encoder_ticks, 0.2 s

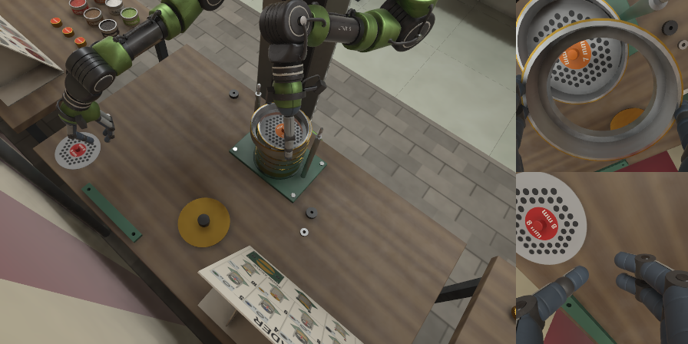R joints 20 -3 91 -21 -54 -145, 469 -397 89, 0 0 -100, -68 74 0, 25, tips 0 -22 145, 12 20 147, -12 21 147. L joints -43 -14 127 -39 -98 -115, 344 72 233, 1 0 -100, 84 54 1, 126, tips 0 78 143, 12 -75 146, -12 -76 146. Torso joints 751. Base. Camera 788 147 851, -45 -12 -89, -35 93 6
2276,2019,3088,1804,1430,393,25,0,-22,145,12,20,147,-12,21,147,1560,1884,3490,1601,936,735,126,0,78,143,12,-75,146,-12,-76,146,751,0,0,2048

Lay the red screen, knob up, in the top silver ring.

2341,2096,2959,1789,1483,410,26,0,-22,145,12,21,147,-12,21,147,1495,1825,3507,1597,938,791,122,0,58,150,12,-60,151,-12,-60,151,752,0,0,2048
